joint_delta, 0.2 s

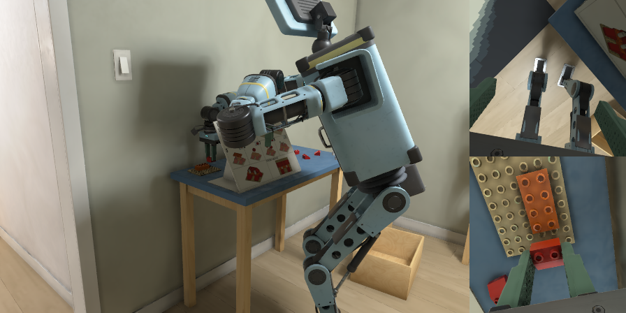R joints 106 34 -102 76 86 -71 -11, 581 -236 55, 0 0 -100, 81 -58 0, 30. L joints 95 28 -67 143 88 -112 111, 280 108 228, 0 0 -100, 0 -100 0, 110. Torso joints 411. Base. Camera 193 1333 492, 17 -95 -26, -99 -17 1

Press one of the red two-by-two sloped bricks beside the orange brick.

R498493502492498502496470 L500500500500500500500500 B500500500
